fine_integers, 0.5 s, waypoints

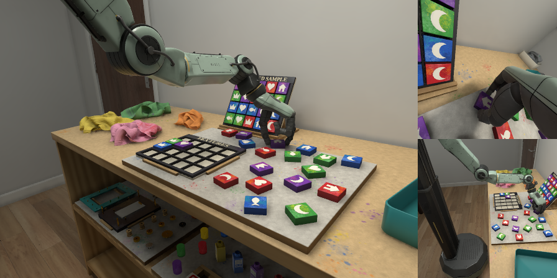R 736 -121 40, 0 0 -100, 56 -83 0, 25, tips 20 25 148, 19 86 150, 8 52 87, -13 48 77. Base. Camera -26 -542 348, 68 65 -33, 68 -73 -5
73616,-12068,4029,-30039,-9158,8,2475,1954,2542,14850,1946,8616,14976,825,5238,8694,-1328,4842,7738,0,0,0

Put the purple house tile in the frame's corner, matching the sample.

71444,-10797,7518,-30608,-7780,104,975,1958,3016,14776,1961,8082,14903,830,5316,8026,-1327,4942,7208,-3,0,7
